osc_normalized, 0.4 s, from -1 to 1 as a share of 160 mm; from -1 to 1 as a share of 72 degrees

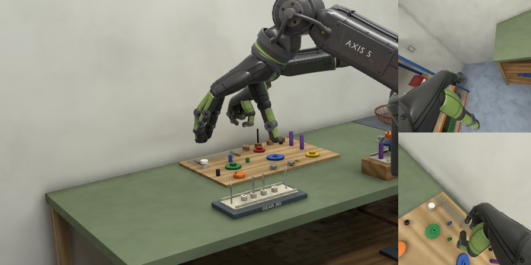R 589 -443 978, 1 0 -100, 88 -47 1, 9, tips 18 30 107, 17 65 108, 6 43 74, -10 40 66, -22 39 59. L 313 475 1224, 0 0 -100, -100 0 0, 96, tips 15 12 123, 21 -106 124, 4 -106 125, -13 -107 122, -28 -104 102. Base. Camera 6 1472 1517, 34 -90 -26, -94 -34 -6

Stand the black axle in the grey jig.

[0.018, -0.580, -0.005, -0.001, 0.009, -0.059, 0.80, 0.000, 0.000, 0.000, 0.000, 0.000, 0.000, 0.000, 0.000, 0.000, 0.000, 0.000, 0.000, 0.000, 0.000, 0.000, 0.000, 0.000, 0.000, 0.000, 0.000, 0.000, -1.00, 0.000, 0.000, 0.000, 0.000, 0.000, 0.000, 0.000, 0.000, 0.000, 0.000, 0.000, 0.000, 0.000, 0.000, 0.000, 0.000, 0.000, 0.000]
